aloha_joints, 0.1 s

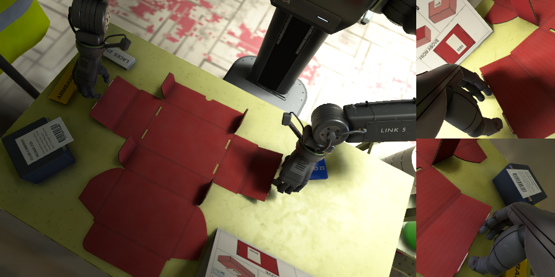R joints 106 64 -119 88 86 -47 23, 576 -377 51, -12 -1 -99, 99 8 -12, 35, tips 13 15 104, 19 63 105, 3 63 105, -10 64 102, -23 66 92. L joints 109 42 -121 111 64 -61 83, 530 162 51, -12 -1 -99, -99 -9 12, 35, tips 13 -15 104, 19 -63 106, 3 -63 105, -10 -64 102, -23 -65 92. Torso joints 581. Base. Camera 786 29 730, -33 -11 -94, -51 86 8
[1.901, 0.739, -2.120, 1.942, 1.121, -1.060, 1.456, 0.44, 0.013, -0.015, 0.104, 0.019, -0.063, 0.106, 0.003, -0.063, 0.105, -0.010, -0.064, 0.102, -0.023, -0.065, 0.092, 1.848, 1.110, -2.084, 1.542, 1.496, -0.817, 0.407, 0.44, 0.013, 0.015, 0.104, 0.019, 0.063, 0.105, 0.003, 0.063, 0.105, -0.010, 0.064, 0.102, -0.023, 0.066, 0.092, 0.581, 0.000, 0.000, 0.000]

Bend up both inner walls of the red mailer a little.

[1.854, 0.774, -2.142, 1.939, 1.059, -1.018, 1.452, 0.43, 0.012, -0.015, 0.105, 0.022, -0.062, 0.105, 0.003, -0.063, 0.105, -0.010, -0.063, 0.102, -0.023, -0.066, 0.092, 1.787, 1.111, -2.083, 1.490, 1.518, -0.762, 0.348, 0.44, 0.013, 0.015, 0.105, 0.021, 0.062, 0.105, 0.003, 0.063, 0.105, -0.010, 0.064, 0.102, -0.023, 0.066, 0.092, 0.581, 0.000, 0.000, 0.000]
